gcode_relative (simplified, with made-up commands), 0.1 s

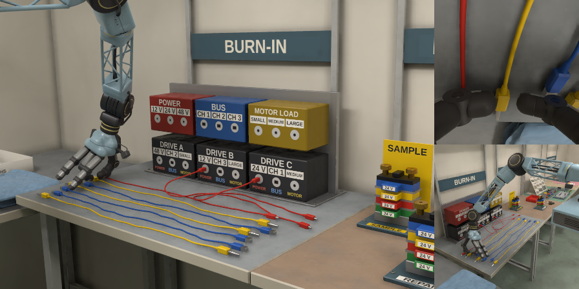R 682 381 861, -18 34 -92, -96 -28 8, 19, tips 0 -22 158, 30 123 159, 0 20 160, -30 125 157. Camera -127 -1266 1330, 62 76 -20, 77 -63 -3

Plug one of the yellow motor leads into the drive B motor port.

G91 G1 X-3.2 Y-1.0 Z-0.3 A0.0 B0.0 C0.0 S20.3
